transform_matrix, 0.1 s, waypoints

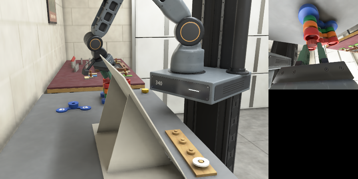R 239 -313 137, -49 -9 -87, 17 -99 0, 27. Base. Camera 924 614 360, -65 -72 -25, -74 68 -1
matrix: 0.853 0.172 -0.492 0.239 0.146 -0.985 -0.090 -0.313 -0.500 0.005 -0.866 0.137; gripper: 0.027
base: 0.000 0.000 0.000

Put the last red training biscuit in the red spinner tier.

matrix: 0.853 0.174 -0.492 0.238 0.148 -0.985 -0.092 -0.314 -0.500 0.006 -0.866 0.121; gripper: 0.025
